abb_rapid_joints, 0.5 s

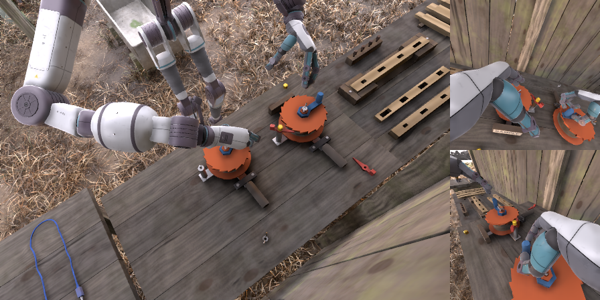R joints 62 52 -63 104 85 -44 13, 625 -90 111, -28 43 -86, 82 57 1, 17, tips 24 32 133, 26 84 135, 9 54 92. L joints 32 62 -36 133 26 -46 101, 577 143 212, 22 -72 -66, -96 -30 0, 119, tips 21 14 152, 30 -130 154, 6 -130 154. Torso joints 529. Base. Camera 1024 -332 910, -43 18 -88, 57 81 -11
T_ROB_R: MoveAbsJ [61.6,51.6,-63.3,104.3,85.4,-43.9,12.8], vmax, fine, tool0;
T_ROB_R: g_MoveTo 17.1;
T_ROB_R: Set_thumb [24.2,31.8,133.2];
T_ROB_R: Set_index [25.7,84.3,134.9];
T_ROB_R: Set_middle [8.6,54.1,91.6];
T_ROB_L: MoveAbsJ [31.6,61.6,-36.2,133.3,26.3,-45.9,100.6], vmax, fine, tool0;
T_ROB_L: g_MoveTo 119.0;
T_ROB_L: Set_thumb [21.4,13.6,151.9];
T_ROB_L: Set_index [29.9,-129.7,153.6];
T_ROB_L: Set_middle [5.8,-130.2,154.5];
Set_torso [528.7];
Set_base [0.0,0.0,0.0];

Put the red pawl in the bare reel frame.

T_ROB_R: g_MoveTo 16.7;
T_ROB_R: Set_thumb [24.3,31.8,133.2];
T_ROB_R: Set_index [25.7,84.2,134.8];
T_ROB_R: Set_middle [8.6,54.5,92.2];
T_ROB_L: g_MoveTo 86.3;
T_ROB_L: Set_thumb [21.3,13.5,151.9];
T_ROB_L: Set_index [21.6,-129.5,152.5];
T_ROB_L: Set_middle [7.7,-54.3,100.0];
Set_base [0.2,0.0,0.0];
